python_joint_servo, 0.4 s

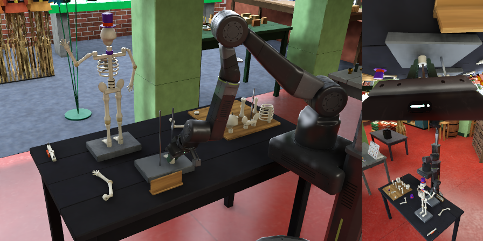R joints -63 64 104 -103 32 160, 385 421 51, 60 3 -80, -5 100 0, 20. Torso joints 524. Base. Camera -631 1096 814, 74 -52 -44, -56 -83 3
arm.servo_j([-1.104, 1.111, 1.814, -1.799, 0.565, 2.790])
arm.gripper.move(0.020)
torso.move(0.524)
base.move(0.000, 0.000, 0.000)

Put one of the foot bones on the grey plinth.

arm.servo_j([-1.104, 1.110, 1.814, -1.795, 0.565, 2.785])
arm.gripper.move(0.036)
